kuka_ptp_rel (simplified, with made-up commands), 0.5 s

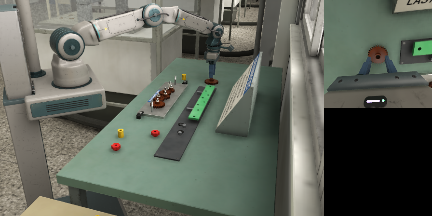R joints -10 74 -15 39 15 69 41, 769 67 48, 0 0 -100, -66 -75 0, 40. Torso joints 594. Base. Camera -75 -1343 632, 34 84 -43, 93 -37 0

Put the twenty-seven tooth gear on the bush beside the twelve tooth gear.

PTP_REL {A1 0.30, A2 2.69, A3 0.26, A4 -1.22, A5 0.09, A6 -1.51, A7 0.04}
